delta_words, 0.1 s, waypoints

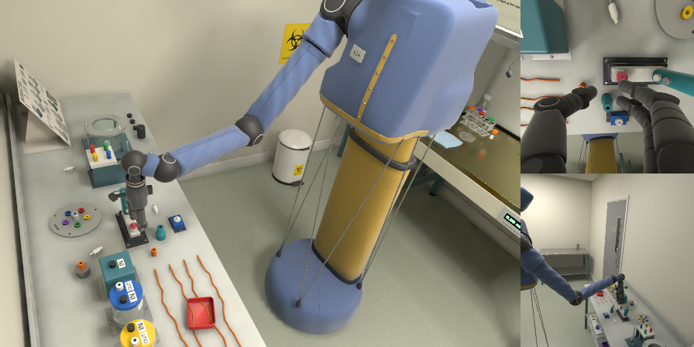R -284 1013 939, -2 100 5, -42 -6 90, 33, tips 0 -29 177, 15 27 178, -15 27 178. Base. Camera 1137, 8 62 78, 99 -14 0

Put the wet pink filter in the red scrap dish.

R left 25 away 20 cw 37 close 1t500500500i500501500m500500500 B499500500
